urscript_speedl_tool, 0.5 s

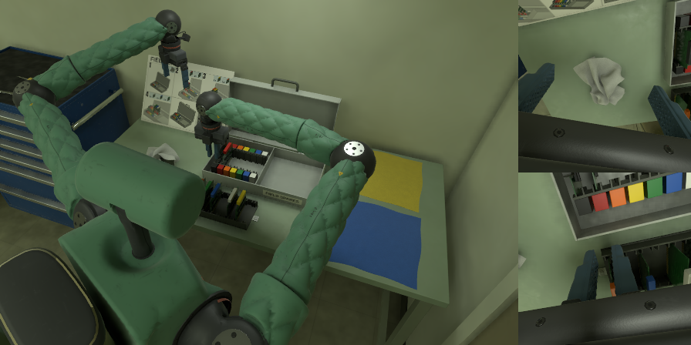R -140 838 995, 0 100 0, 94 0 -34, 18. L -298 675 1245, 0 100 0, 73 0 -69, 110. Base. Camera 1835, 2 68 73, 100 -3 0

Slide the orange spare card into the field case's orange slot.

speedl(in_tool([-0.158, -0.007, 0.002, 0.00, 0.00, 0.00]), a=5) # right
rq_move(213) # right
speedl(in_tool([0.000, 0.000, 0.000, 0.00, 0.00, 0.00]), a=5) # left
rq_move(0) # left
set_base([0.000, 0.000, 0.000])
